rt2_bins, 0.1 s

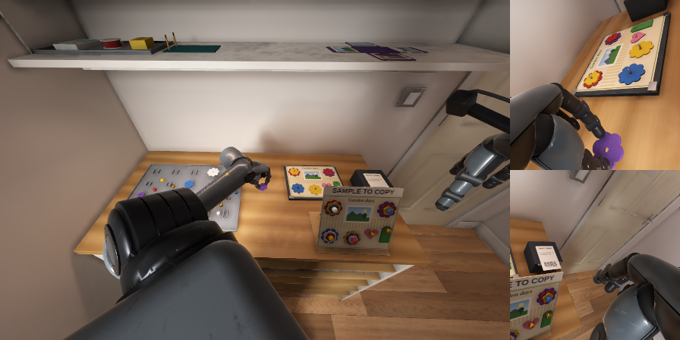R 505 13 390, 0 0 -100, 100 0 0, 96, tips 17 -13 122, 29 106 123, 6 107 125, -18 107 121. L 408 441 66, 6 -5 -100, -99 -12 -6, 11, tips 15 -27 124, 25 -66 125, 6 -45 64, -14 -43 56. Base. Head 54 44. Camera 98 66 624, 42 58 -70, 81 -59 0

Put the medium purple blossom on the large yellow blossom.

0 128 128 128 128 128 128 0 128 128 128 128 128 128 128 128 128 128 128 128 144 118 128 129 129 117 254 128 128 128 128 128 128 128 128 128 128 128 128 128 128 128 128 128
